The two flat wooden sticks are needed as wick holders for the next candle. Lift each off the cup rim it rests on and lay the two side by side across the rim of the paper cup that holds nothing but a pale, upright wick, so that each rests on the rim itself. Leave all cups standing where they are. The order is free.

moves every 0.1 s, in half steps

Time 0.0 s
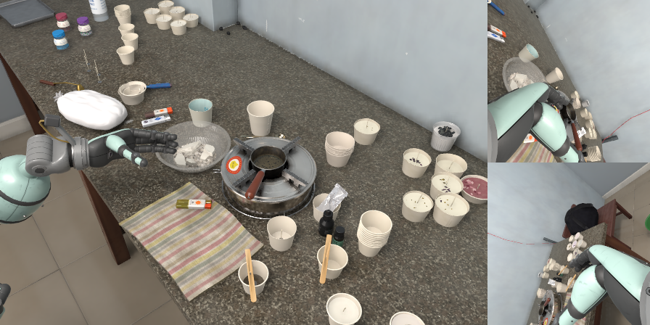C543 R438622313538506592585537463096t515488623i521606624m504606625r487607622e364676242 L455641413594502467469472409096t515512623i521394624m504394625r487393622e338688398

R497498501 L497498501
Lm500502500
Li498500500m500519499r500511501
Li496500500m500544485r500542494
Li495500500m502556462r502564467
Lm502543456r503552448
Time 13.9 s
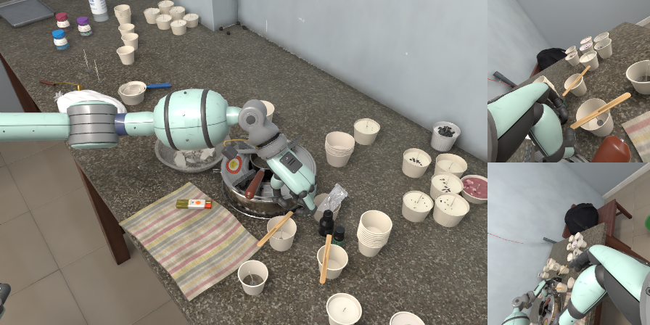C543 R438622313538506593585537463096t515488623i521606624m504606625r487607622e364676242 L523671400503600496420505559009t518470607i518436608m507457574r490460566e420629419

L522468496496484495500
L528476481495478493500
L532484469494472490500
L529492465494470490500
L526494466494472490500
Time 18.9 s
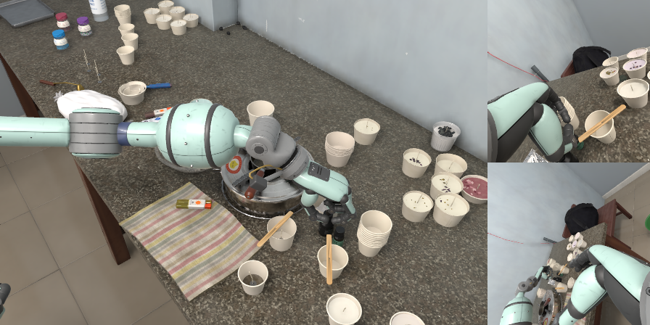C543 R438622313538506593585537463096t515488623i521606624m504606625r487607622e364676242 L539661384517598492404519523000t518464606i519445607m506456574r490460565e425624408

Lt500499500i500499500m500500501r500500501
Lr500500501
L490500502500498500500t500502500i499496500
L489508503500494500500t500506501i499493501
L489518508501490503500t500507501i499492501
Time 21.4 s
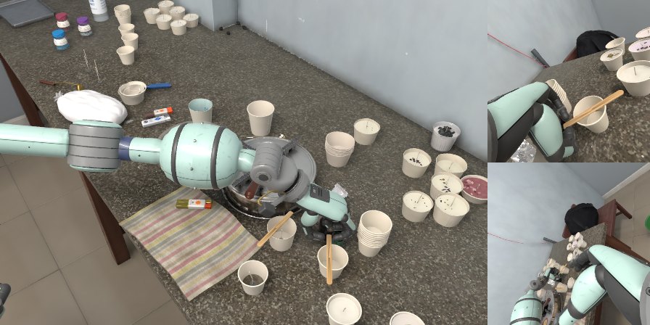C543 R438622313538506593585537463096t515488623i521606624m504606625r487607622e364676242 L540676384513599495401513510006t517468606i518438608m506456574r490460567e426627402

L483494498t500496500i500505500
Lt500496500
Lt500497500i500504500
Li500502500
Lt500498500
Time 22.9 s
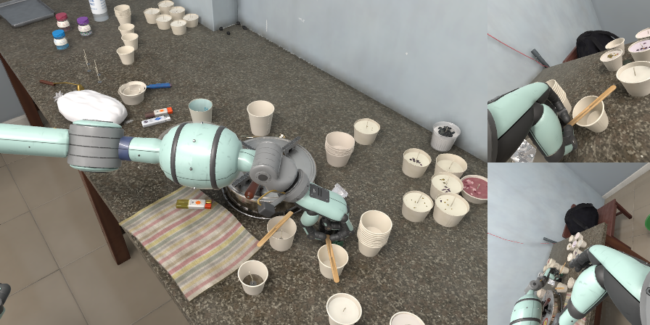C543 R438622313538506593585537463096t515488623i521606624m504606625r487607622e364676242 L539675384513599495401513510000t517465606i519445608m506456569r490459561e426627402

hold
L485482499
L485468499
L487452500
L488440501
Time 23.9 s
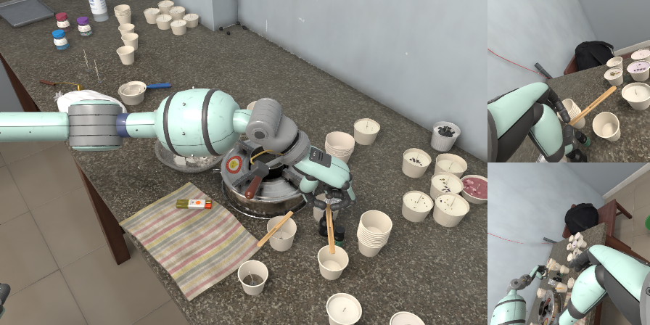C543 R438622313538506593585537463096t515488623i521606624m504606625r487607622e364676242 L537654387512599498403512522000t517465606i519445608m506456569r490459561e426620408

L474482525512534499500
L473488522510534498500
L473492522510534498500
L474502520512534499500t501498500i501503498
L477512519511532501500
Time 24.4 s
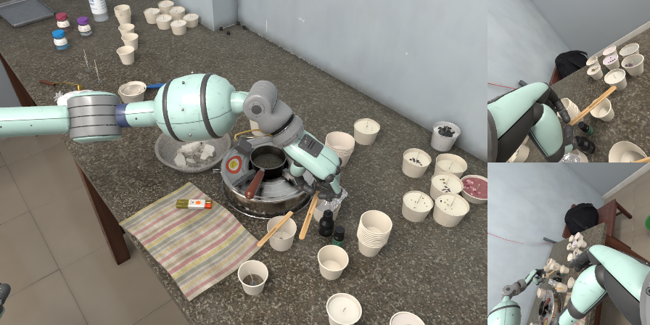C543 R438622313538506593585537463096t515488623i521606624m504606625r487607622e364676242 L532653393514599504415509552000t518465606i519445608m506456569r490459561e424619413

L477518518511532501500
L477520515512532499500
L477520515510530498500
L477522515509526500500
L478528513507520499500
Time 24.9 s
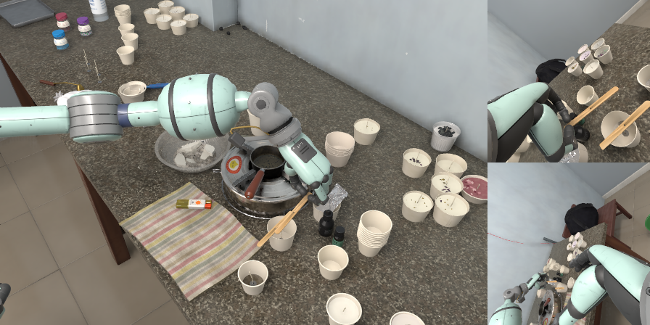C543 R438622313538506593585537463096t515488623i521606624m504606625r487607622e364676242 L529659397515598509432504573000t518465606i519445608m506456569r490459561e425619413

L478534513504512500500
L478536513
R497498501 L479530510500502500500
L482516504
hold
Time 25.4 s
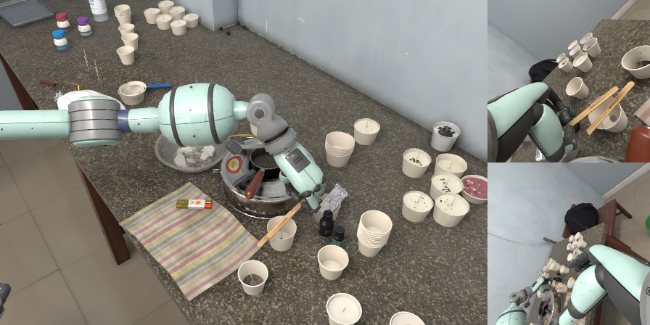C543 R438622313538506593585537463096t515488623i521606624m504606625r487607622e364676242 L527667399516598510436503576000t518465606i519445608m506456569r490459561e423623414

hold
hold
L491508500500496500500
L490522502500492500500
L488526501
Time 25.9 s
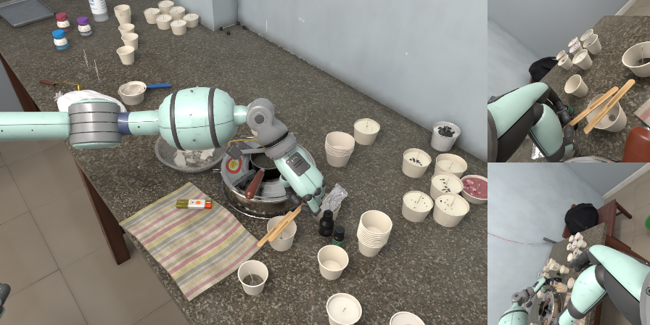C543 R438622313538506593585537463096t515488623i521606624m504606625r487607622e364676242 L528670400515598511433502574000t518465606i519445608m506456569r490459561e423624414

L488522501499496497500
L487516498
L487512500
L489502499500500500500
hold
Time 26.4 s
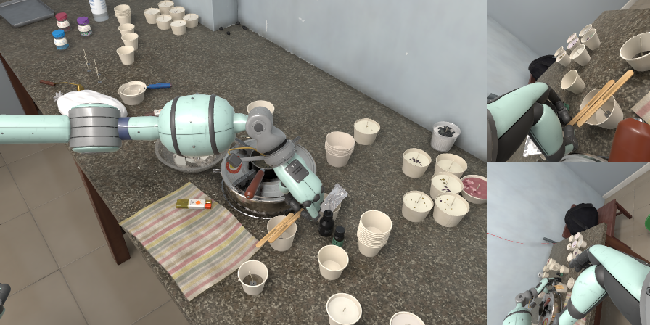C543 R438622313538506593585537463096t515488623i521606624m504606625r487607622e364676242 L528674400515598510433503574000t518465607i519445607m506456569r490459561e423626413

hold
hold
Lt500498499i500502499
Lt500499500i500501500
Lt500501500i500499500
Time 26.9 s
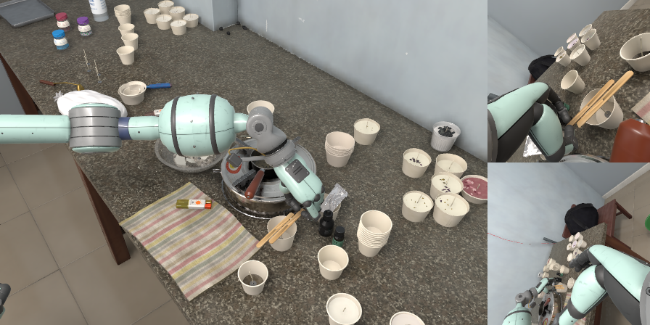C543 R438622313538506593585537463096t515488623i521606624m504606625r487607622e364676242 L528674400515598510433503574000t518466607i519445608m506456569r490459561e423626413

hold
Lt500502500i500498500
Lt500502500i500497500m500500501r500500501
Lt500505501i499493500m500500503r500501503
Lt500504500i499493500m500500504r500501504
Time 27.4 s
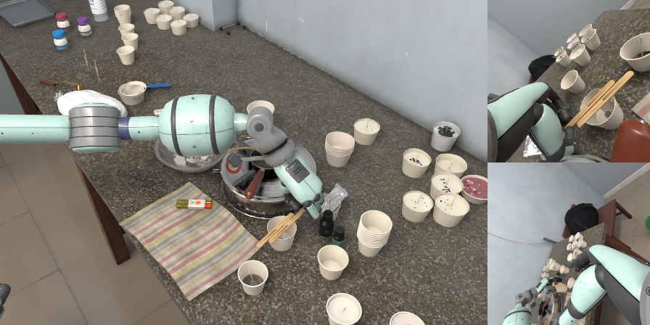C543 R438622313538506593585537463096t515488623i521606624m504606625r487607622e364676242 L528674400515598510433503574005t518468607i519440607m506457570r490459563e423626413

Lt499504500m500500504
Lr500500502
Lm500500502
Lr500500501
L487494503t499503500
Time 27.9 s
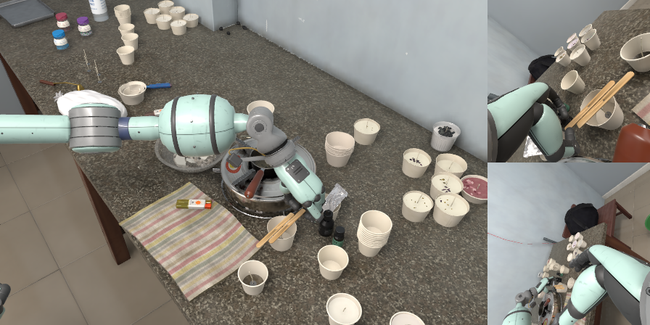C543 R438622313538506593585537463096t515488623i521606624m504606625r487607622e364676242 L528674400515598511432503574009t518470606i518436608m506457574r490460566e423626413

L488480505
L489466508
L487454509498500495500t499500500
L478450507497500489500t500498500e492498525
L476450508497500487500
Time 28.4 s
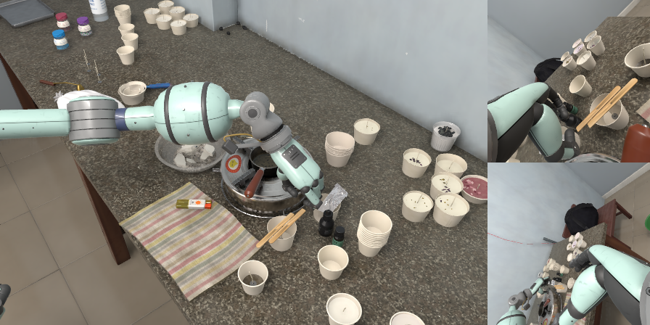C543 R438622313538506593585537463096t515488623i521606624m504606625r487607622e364676242 L527665402520598510433506574010t517471606i518436608m506457574r490460566e421625419

L470452510495500484500
L460458509494500481500
L453460509493500478500
L446460513490500475500
L435462516490500470500
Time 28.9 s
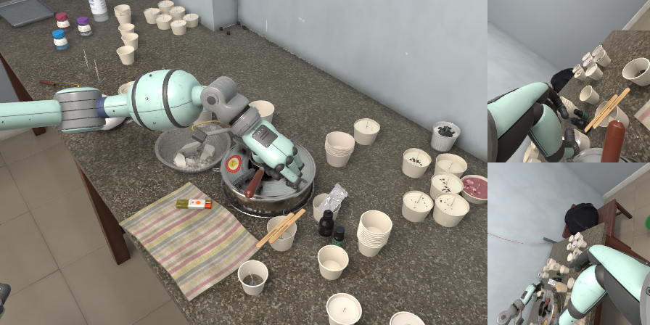C543 R438622313537506593585537463096t515488623i521606624m504606625r487607622e364676242 L517654405539592505435523573009t517471606i518436608m506457574r490460566e407632437

L433466517490500470500
L439468514491500473500
L449474512492500476500
L457480509494500481500
L470486507497500487500
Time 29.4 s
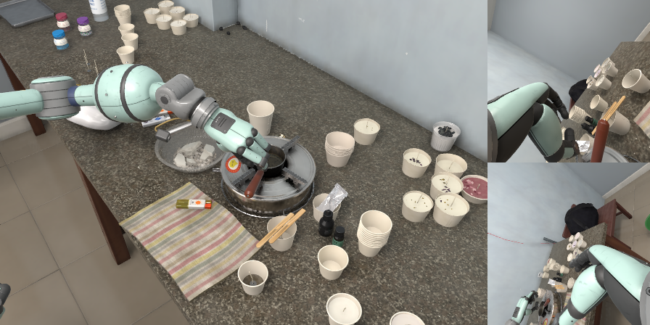C543 R438622313537506593585537463096t515488623i521606624m504606625r487607622e364676242 L505646408558582500442541571009t517471606i518436608m506457574r490460566e388634452

L485492503498500495500
hold
hold
hold
hold
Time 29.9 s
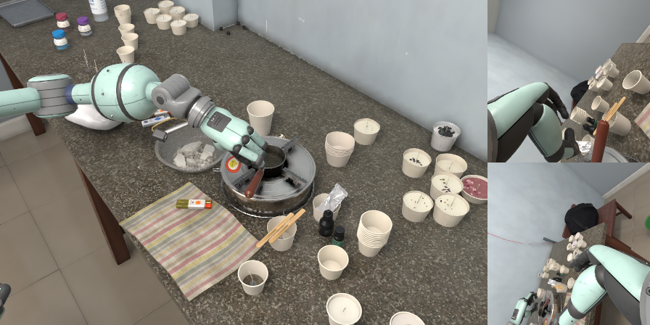C543 R438622313538506593585537463096t515488623i521606624m504606625r487607622e364676242 L504646408559581500443542571009t517471606i518436608m506457574r490460566e386634454

hold
L496500503
hold
hold
hold
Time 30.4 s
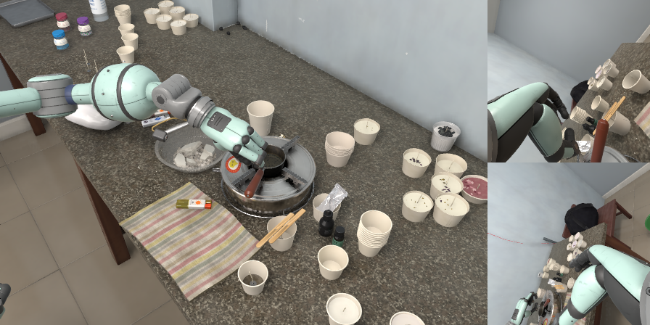C543 R438622313538506593585537463096t515488623i521606624m504606625r487607622e364676242 L504646408559581500443542571009t517471606i518436608m506457574r490460566e386634454

hold
hold
hold
hold
hold
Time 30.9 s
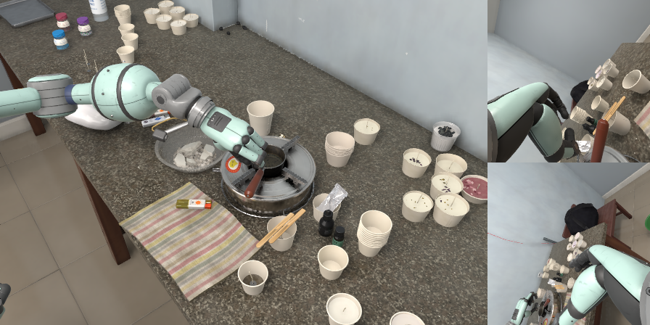C543 R438622313538506593585537463096t515488623i521606624m504606625r487607622e364676242 L504646408559581500443542571009t517471606i518436608m506457574r490460566e386634454

hold
hold
hold
hold
hold
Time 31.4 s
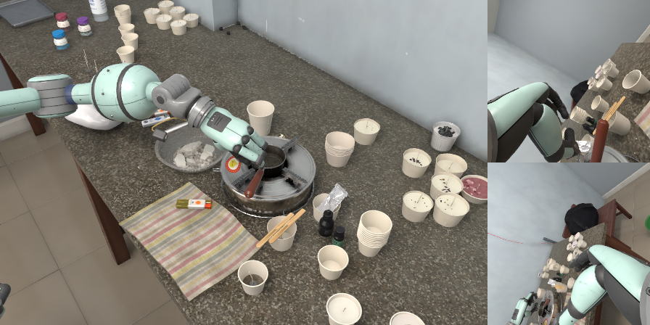C543 R438622313538506593585537463096t515488623i521606624m504606625r487607622e364676242 L504646408559581500443542571009t517471606i518436608m506457574r490460566e386634454

hold
hold
hold
hold
hold
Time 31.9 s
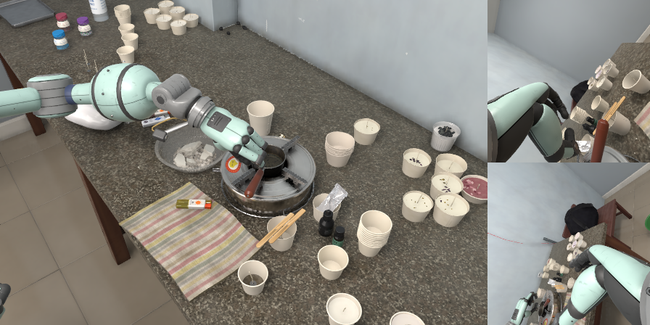C543 R438622313538506593585537463096t515488623i521606624m504606625r487607622e364676242 L504646408559581500443542571009t517471606i518436608m506457574r490460566e386634454

done
